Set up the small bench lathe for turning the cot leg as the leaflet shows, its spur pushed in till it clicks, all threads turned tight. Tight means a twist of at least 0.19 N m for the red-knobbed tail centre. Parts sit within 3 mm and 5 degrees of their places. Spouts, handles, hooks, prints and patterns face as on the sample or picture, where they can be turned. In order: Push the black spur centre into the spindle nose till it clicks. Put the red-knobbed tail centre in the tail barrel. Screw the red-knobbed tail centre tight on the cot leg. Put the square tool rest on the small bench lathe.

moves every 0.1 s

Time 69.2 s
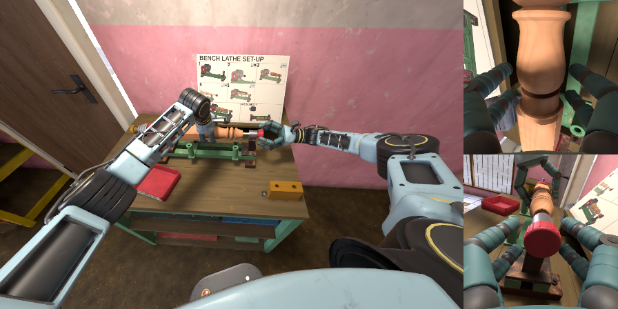C549 R531609372400501505505475597046t519470631i519531631m481530631r481469631e597567305 L478608374507588546495547412062t518539631i519461631m481461631r481539631e436573283 E484549

R506499496 L501494496
R510498496 L501490493
R516497494 L500483491e493494500
R520496491 L500477488
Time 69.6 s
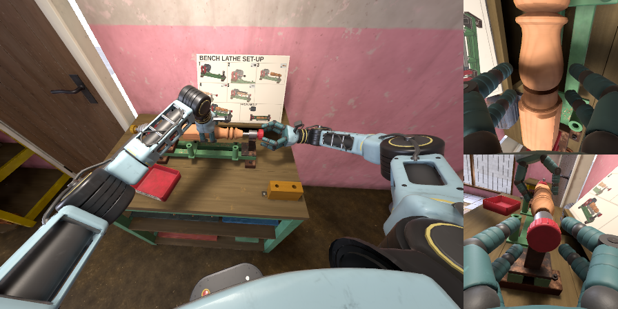C549 R535609371400501505505475597045t519469631i519531631m481530631r481469631e598566304 L479605373507588546495547412062t518539631i519461631m481461631r481539631e435572283 E484549

R522493483 L498469486
R522490474 L497462485
R520485464 L497457485
R516481455 L497456487
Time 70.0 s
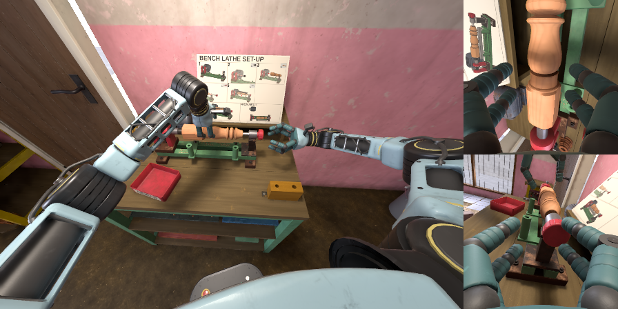C549 R542606363400501506505475597045t519469631i519531631m481530631r481469631e605563298 L478594369507588546495547412062t518539631i519461631m481461631r481539631e432569284 E484549

R511479450 L498461490
R508480451 L498469492
R505482458500499501500 L499479495
R503486467 L499488497
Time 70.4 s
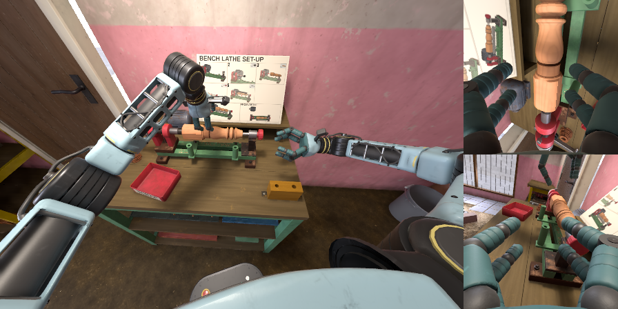C549 R544599350400501506506475597045t519469631i519531631m481530631r481469631e615556285 L477583367507588546495547412062t518539631i519461631m481461631r481539631e430564285 E484549

R501491478
R500495487
hold
hold
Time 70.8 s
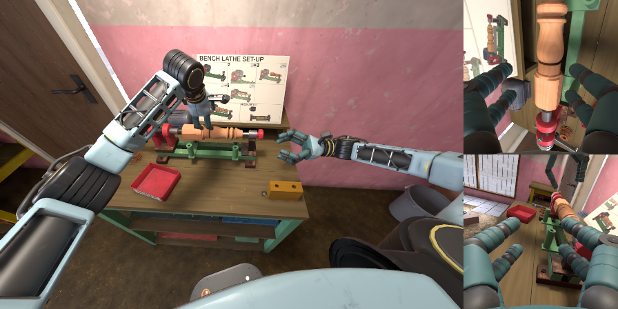C549 R544597345400501506505475597045t519469631i519531631m481530631r481469631e617555280 L477582367507588546495547412062t518539631i519461631m481461631r481539631e430563285 E484549

hold
hold
hold
R500499499
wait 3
B500501499
B503508491
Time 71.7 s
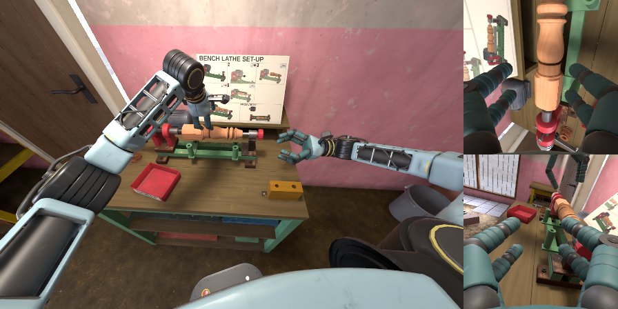C549 R547599345400500506505475597045t519469631i519531631m481530631r481469631e620557280 L480584367507588546495547412062t518539631i519461631m481461631r481539631e433565285 E484549

B509520477
R498499499 B516533461
R495499500 B521544447
B525552438
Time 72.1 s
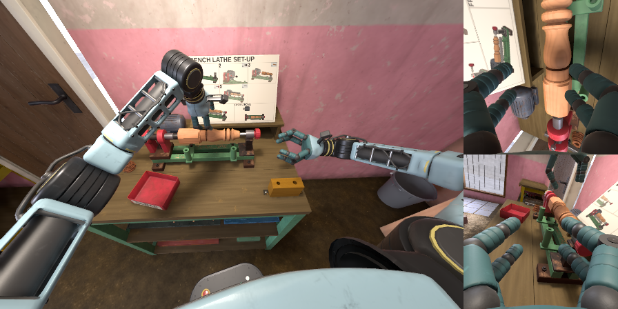C550 R549601343400501509509475597045t519469631i519531631m481530631r481469631e621558278 L483585367509588546492547412062t518539631i519461631m481461631r481539631e434566285 E484549

B527555433
B527554435
B524549440
B519541450
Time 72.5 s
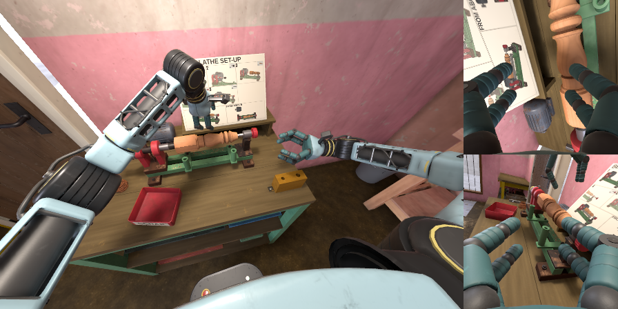C550 R548598343400501507507475597045t519469631i519531631m481530631r481469631e622556279 L482583366508588546493547412062t518539631i519461631m481461631r481539631e435563283 E484549

B513530464
B507516481
hold
hold
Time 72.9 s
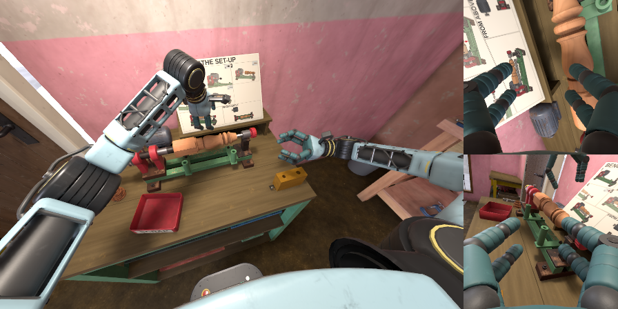C550 R546599346400501506505475597045t519469631i519531631m481530631r481469631e619556280 L479583367507588546495547412062t518539631i519461631m481461631r481539631e432564286 E484549

hold
hold
hold
hold
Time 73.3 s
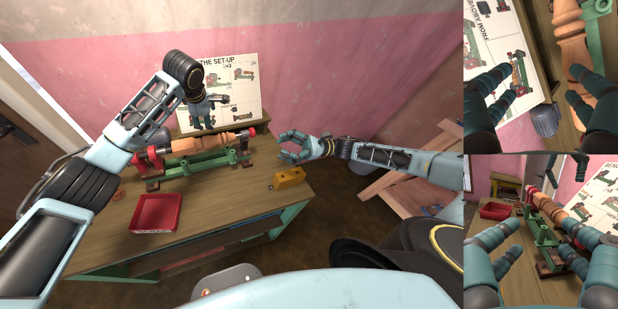C550 R545599344400501505504475597045t519469631i519531631m481530631r481469631e618557280 L478584365507588546496547412062t518539631i519461631m481461631r481539631e431565282 E484549

hold
hold
hold
hold
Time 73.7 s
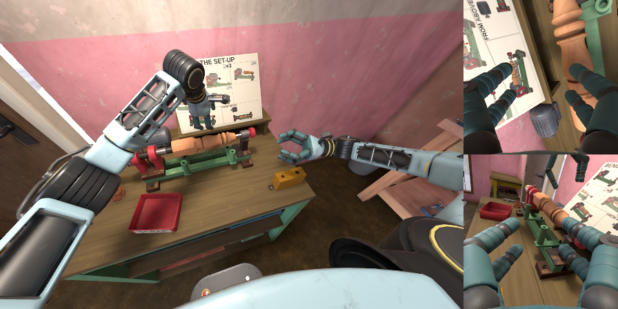C550 R545599344400500505504475597045t519469631i519531631m481530631r481469631e618557280 L478584365507588546496547412062t518539631i519461631m481461631r481539631e431565282 E484549

hold
L494500496500502500500t500493500i500507500m500507500r500493500
L487502493499505501500t500488500i500512500m500512500r500488500
L475503489499509501500t500488500i500512500m500512500r500488500
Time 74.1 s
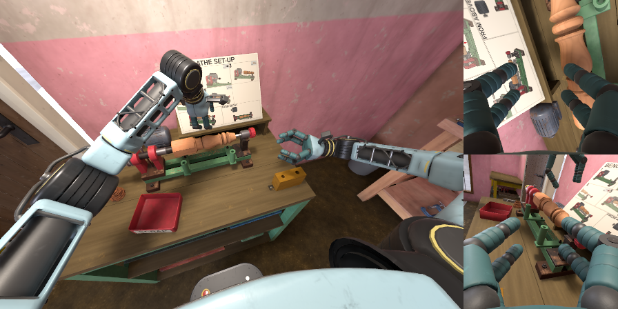C550 R545599344400500505504475597045t519469631i519531631m481530631r481469631e618557279 L476584364507589546493546412047t518531631i519468631m481468631r481532631e430565282 E484549

L463504485498513502500t500499500i500502500m500502500r500498500
L451503480498517502500t500491498i500514497m500514497r500486497
L441503476497520503500t500496500i500505500m500505500r500495500
L435501474497521504500t500489498i500517496m500517496r500484496
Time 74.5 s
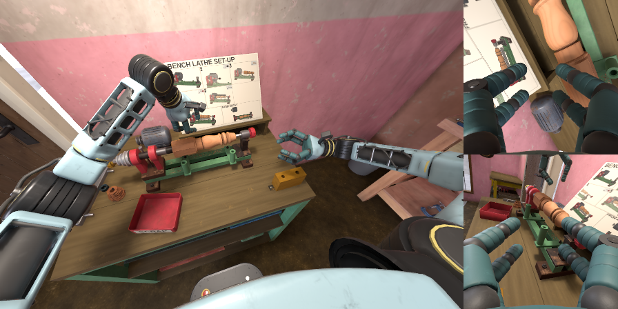C550 R545599344400501505504475597045t519469631i519531631m481530631r481469631e618557279 L462585358513590542476544413030t518524630i519477630m481478630r481522630e419569278 E484549

L431500472496521504500t500500501i500499501m500499501r500501501
L430498472496521505500
L429498471496520505500
L429498471496520505500
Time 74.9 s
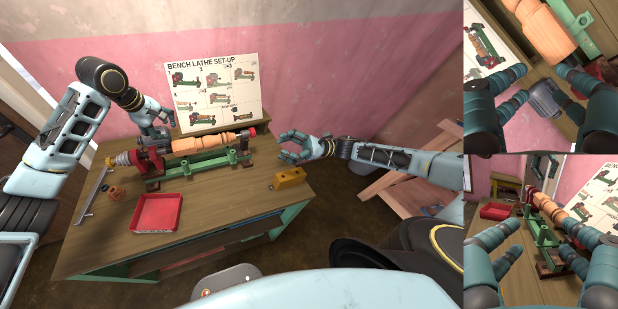C550 R545599344400500505504475597045t519469631i519531631m481530631r481469631e619557280 L441585350517592536456540419030t518524631i519477631m481477631r481523631e405571269 E484549

L430500471496519505500
L430501471496519505500
L430502471497518505500
L430505470497518506500e471492470
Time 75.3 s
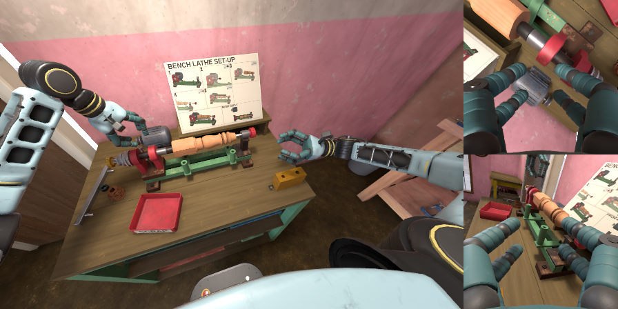C550 R545599344400500505504475597045t519469631i519531631m481530631r481469631e619557280 L420586341519594529439534429031t518524631i519476631m481477631r481523631e394570260 E484549

L431508470497518506500
L432512470496518507500
L433515470496518507500
L435519470495518507500
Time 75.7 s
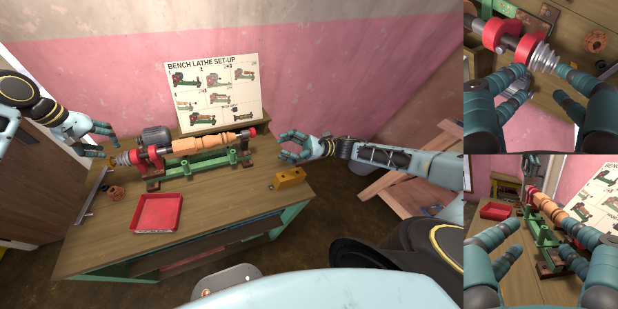C550 R546599344400501505504475597045t519469631i519531631m481530631r481469631e619557280 L399590332518596522424527441031t518524631i519476631m481477631r481523631e387568251 E484549

L436523470495518507500
L439529471495518507500
L441534472495519508500
L446540474495519509500
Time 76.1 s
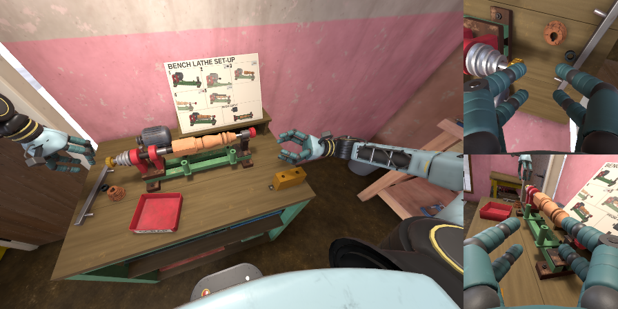C550 R545599344400501505504475597045t519469631i519531631m481530631r481469631e619557280 L380599323514598513412519456031t518524631i519476631m481477631r481523631e383568244 E484549

L451546475495520509500
L458551478494519510500
L465554481494519510500
L473551486494517509500
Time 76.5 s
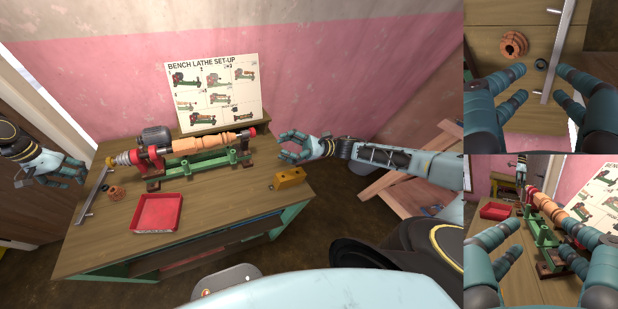C550 R546599344400501505504475597045t519469631i519531631m481530631r481469631e619557280 L367615316507600505404508475031t518524631i519476631m481477631r481524631e382570240 E484549

L481546490495515508500
L488536493496511506500
L494526495497508504500
L497515497
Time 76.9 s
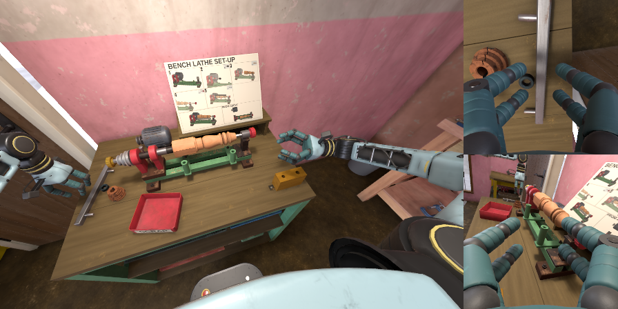C550 R545599344400501505504475597045t519469631i519531631m481530631r481469631e619557280 L363626314501600500401501487031t518524631i519476631m481477631r481524631e383573240 E484549

hold
L500503499500501501500
hold
hold
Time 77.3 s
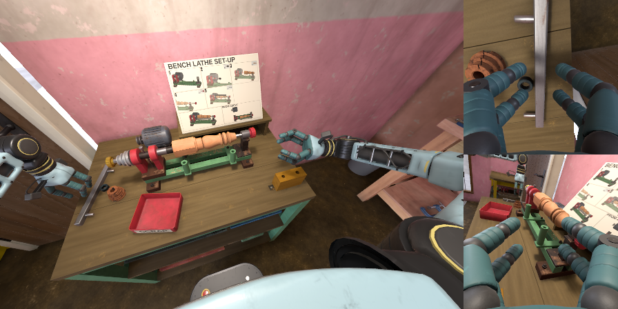C550 R546599344400501505504475597045t519469631i519531631m481530631r481469631e619557280 L363627314500600500401500488031t518524631i519476631m481477631r481524631e383574240 E484549

hold
L500499499
hold
hold
L501499500
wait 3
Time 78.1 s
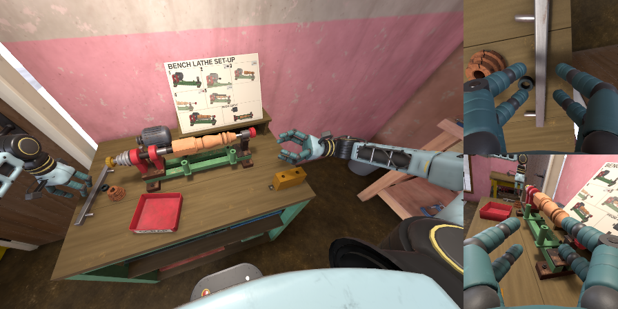C550 R545599344400501505504475597045t519469631i519531631m481530631r481469631e619557280 L363627314500600500401500488031t518524631i519476631m481477631r481524631e383574241 E484549

hold
L500504499
L500508498
L500516497
L500522497501500500500
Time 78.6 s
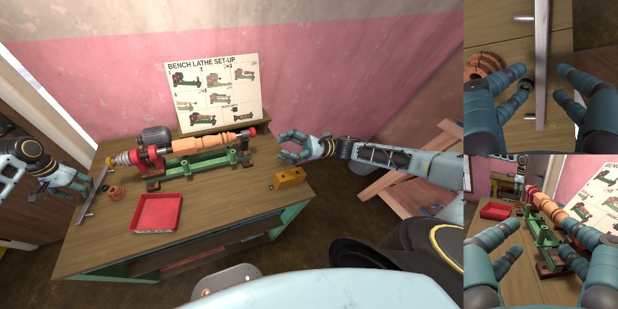C550 R545599344400501505504475597045t519469631i519531631m481530631r481469631e619557280 L363630314500600500401500488031t518524631i519476631m481477631r481524631e384574240 E484549

L501526497
L500527498
L500525498
L500521498
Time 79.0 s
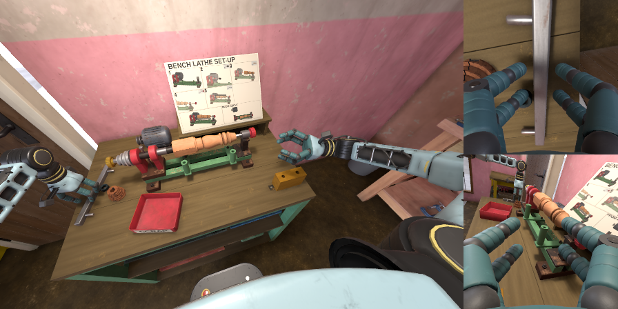C550 R546599344400501505504475597045t519469631i519531631m481530631r481469631e619557280 L363638314500600500401500488031t518524631i519476631m481477631r481524631e385577240 E484549

L500516499
L501511499
hold
L500503499
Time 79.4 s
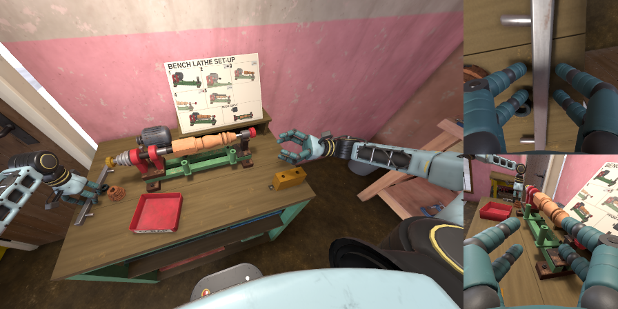C550 R545599344400501505504475597045t519469631i519531631m481530631r481469631e619557280 L363642314500600500401500488031t518524631i519476631m481477631r481524631e385578241 E484549

hold
Lt500495500i500505500m500504500r500496500
hold
Lt500495500m500505500r500496500
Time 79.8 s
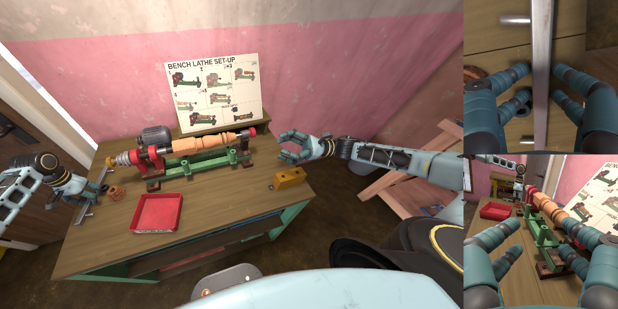C550 R545599344400501505504475597045t519469631i519531631m481530631r481469631e619557280 L363642314500600500401500488024t518520631i519480631m481480631r481521631e385579241 E484549

Lt500495500i500505500m500504500r500496500
Lt500495500i500505500m500504500r500496500
Lm500504500r500496500
Lt500499500i500501500m500501500r500499500
Lt500489495i500516493m500516493r500485494
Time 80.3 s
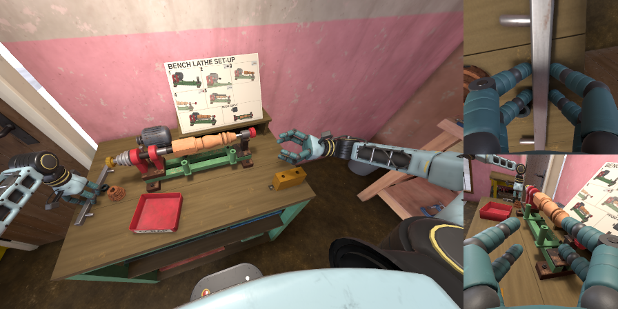C550 R545599344400501505504475597045t519469631i519531631m481530631r481469631e619557280 L363642314500600500401500488017t518516631i519483631m481483631r481517631e385579241 E484549

Lt500480490i500529484m500529485r500472485
Lt500478489i500532482m500532482r500470483
Lt500480490i500530483m500530483r500472484
Li500531482r500472484
hold
Lt500480490r500471484
hold
L501498499
L501496499
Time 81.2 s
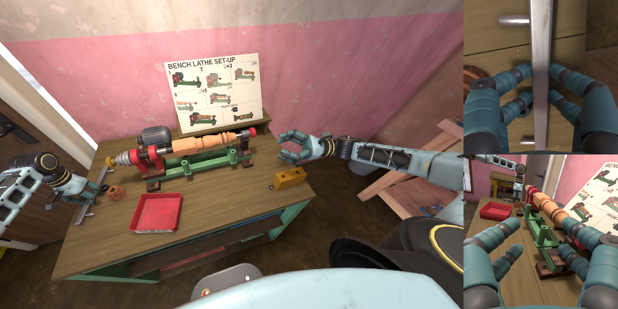C550 R546599344400501505504475597045t519469631i519531631m481530631r481469631e619557280 L363642314500600500401500488013t518514630i519485630m481485630r481514630e385579240 E484549

L501491499500501501500
L501480499501502502500
L502468500503505504500
L505455501507509506500e487483484
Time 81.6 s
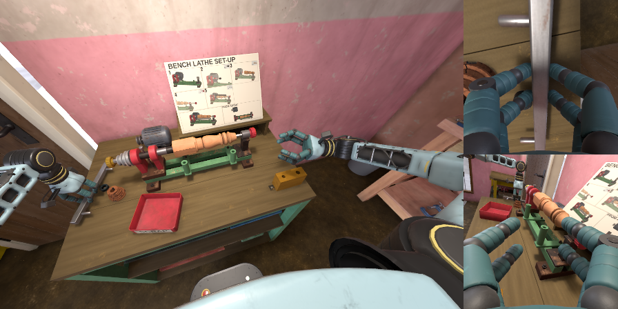C550 R546599344400501505504475597045t519469631i519531631m481530631r481469631e619557280 L363637314498600502400498491013t518514630i519485630m481485630r481514630e385577239 E484549

L508444501509512509500m500531482r500471483
L513438503511515511500
L517438504513517512500
L523440507514518513500
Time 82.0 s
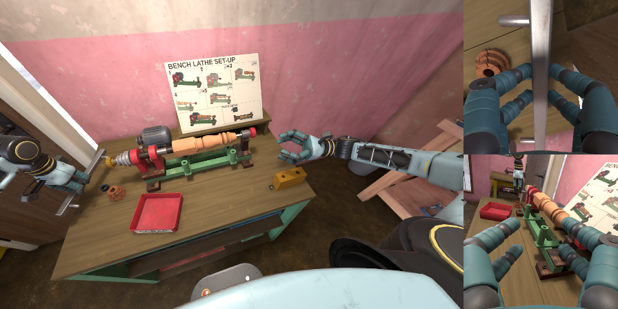C550 R546599344400501504504475597045t519469631i519531631m481530631r481469631e619557280 L367619315487598514401486506013t518514630i519485630m481485630r481514630e380571232 E484549

L528443508514518513500
L534448509514518514500
L538452510515517514500
L543457511515517514500
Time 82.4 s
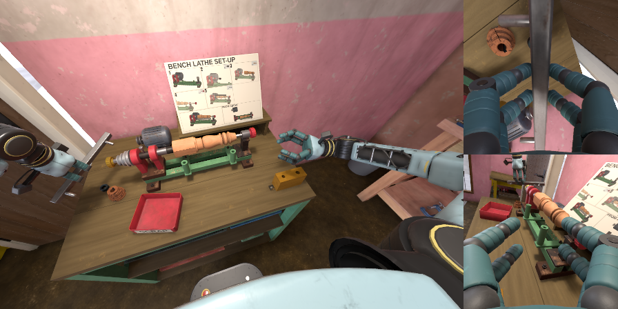C550 R546599344400501505504475597045t519469631i519531631m481530631r481469631e619557280 L376603319477592532407469521013t518514630i519485630m481485630r481514630e378567227 E484549

L548461511516517513500
L553465511516516514500
L558470510516516514500
L563475509516516514500
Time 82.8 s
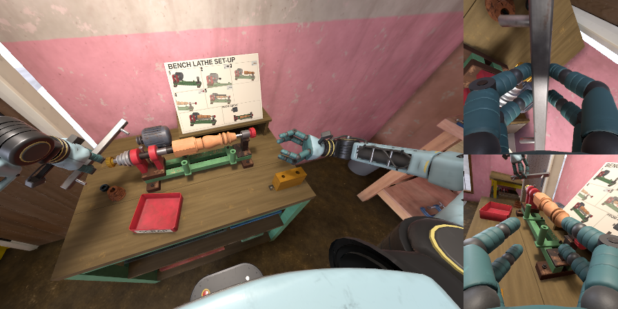C550 R546599344400501505504475597045t519469631i519531631m481530631r481469631e619557280 L392593324470581550418451530013t518514630i519485630m481485630r481514630e378567228 E484549

L567479508516515514500
L570484507516515514500
L573487506517514514500
L574492504517514515500
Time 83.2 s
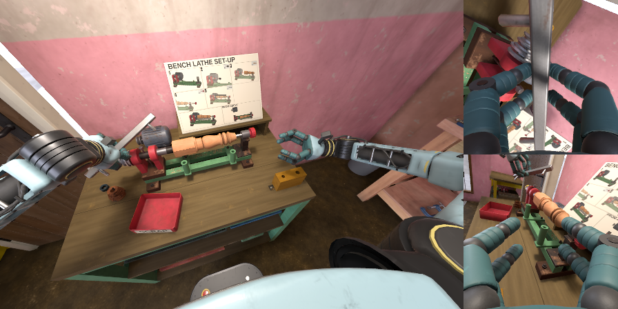C550 R545599344400501505504475597045t519469631i519531631m481530631r481469631e619557280 L413588327467566567432434532013t518514630i519485630m481485630r481514630e380570235 E484549

L576495503517513515500
L576500501516512515500
L576503501516511515500
L575507500516511515500
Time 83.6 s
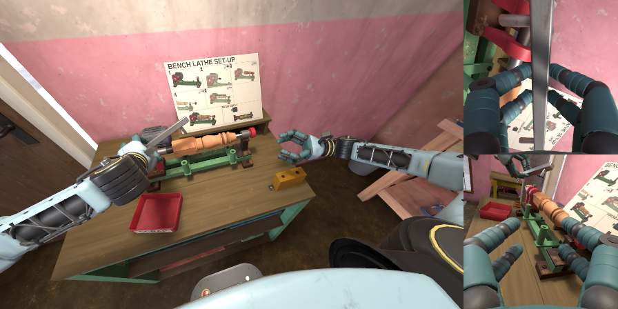C550 R545599344400501505504475597045t519469631i519531631m481530631r481469631e619557280 L437588329466548581449418527013t518514630i519485630m481485630r481514630e388578247 E484549

L574510500516511516500
L571514500516510517500i500532481r500472484
L568517502516509518500e545515536
L561520505515508519500
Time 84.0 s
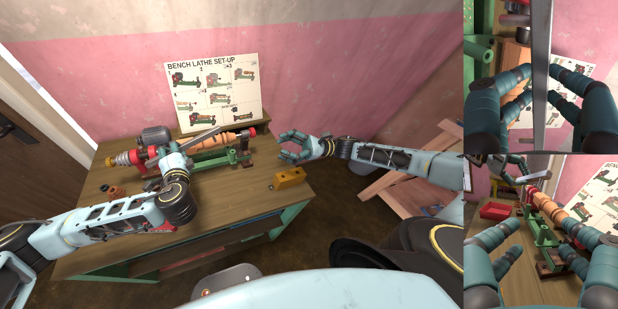C550 R545599344400501505504475597045t519469631i519531631m481530631r481469631e619557280 L458593330468528590468407517013t518514630i519485630m481485630r481514630e401584259 E484549

L553521508515507520500
L540522513514506520500
L528522518512505519500
L515521522509504516500
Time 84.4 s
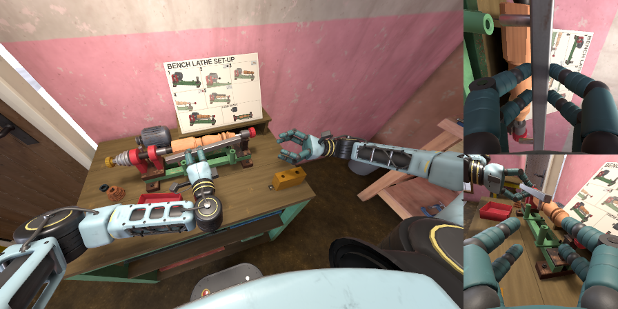C550 R545599344400501505504475597045t519469631i519531631m481530631r481469631e618557279 L471599335469507595490401505013t518514630i519485630m481485630r481514630e413587267 E484549

L505518523506502512500
L499513520
L496508514501501503500
L495504508
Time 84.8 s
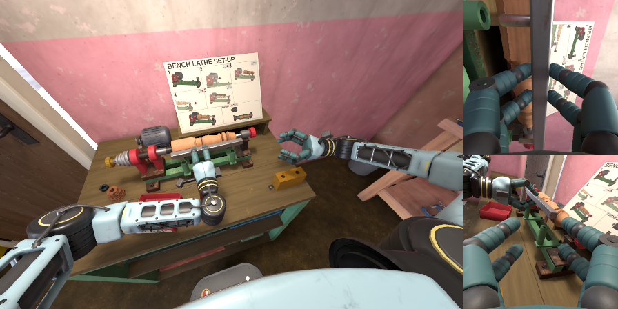C550 R545599344400501505504475597045t519469631i519531631m481530631r481469631e618557279 L472603341471501596499400501013t518514630i519485630m481485630r481514630e416587268 E484549

L496502504
hold
hold
hold
L499498499
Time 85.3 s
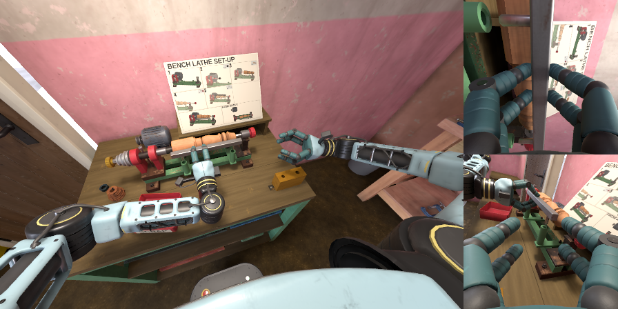C550 R545599344400501505504475597045t519469631i519531631m481530631r481469631e619557279 L471604342471502596499400502013t518514630i519485630m481485630r481514630e416587268 E484549

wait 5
L499498498
Lm500532481
hold
L499499498501500500500
hold
hold
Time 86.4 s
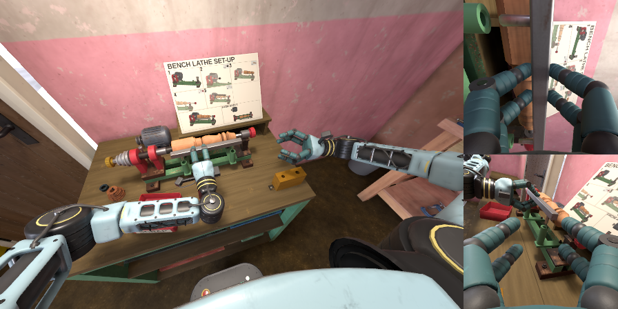C550 R545599344400501505504475597045t519469631i519531631m481530631r481469631e618557279 L471604342471501596499400501013t518514630i519485630m481485630r481514630e415587268 E484549

L499499499
L499501499500499499500
L499503498
L499505498
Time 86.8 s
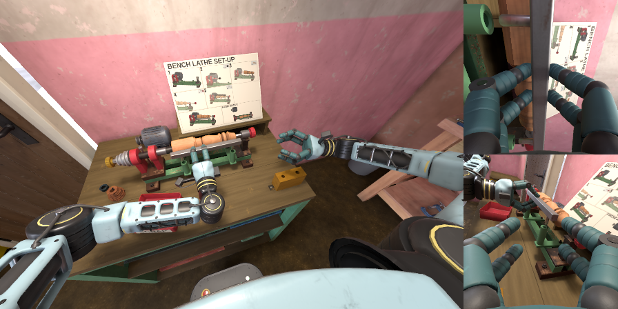C550 R545599344400501505504475597045t519469631i519531631m481530631r481469631e619557279 L471605342470502595499400501013t518514630i519485630m481485630r481514630e416587268 E484549

L499507498500500499500
L499508498
L499509498
L499509498500500499500
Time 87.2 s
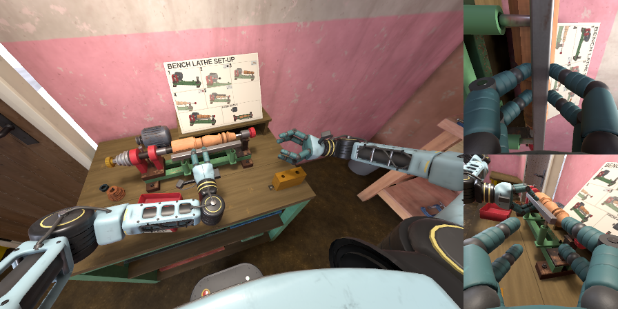C550 R545599344400501505504475597045t519469631i519531631m481530631r481469631e618557279 L471608342470502595499400502013t518514630i519485630m481485630r481514630e416588268 E484549

L499509498
L499510498
L499511499
L499511499
